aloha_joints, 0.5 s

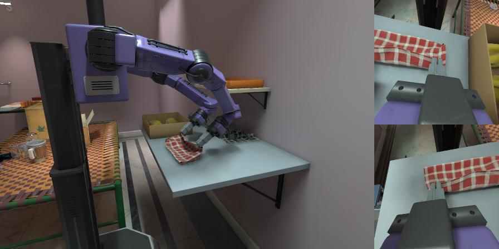R joints 85 4 39 49 11 -118 -116, 428 -124 869, -79 0 -62, 0 100 0, 3. L joints 78 4 55 44 1 -124 -104, 426 82 869, -79 0 -62, 0 100 0, 2. Torso joints 837. Base. Camera 57 -903 1191, 36 90 -26, 93 -37 -1
[1.354, 0.062, 0.967, 0.770, 0.026, -2.167, -1.820, 0.03, 1.478, 0.078, 0.680, 0.855, 0.187, -2.054, -2.016, 0.03, 0.837, 0.000, 0.000, 0.000]

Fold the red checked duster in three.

[1.367, 0.060, 0.966, 0.765, -0.056, -2.083, -1.877, 0.01, 1.490, 0.075, 0.677, 0.850, 0.116, -1.967, -2.066, 0.01, 0.837, 0.000, 0.000, 0.000]
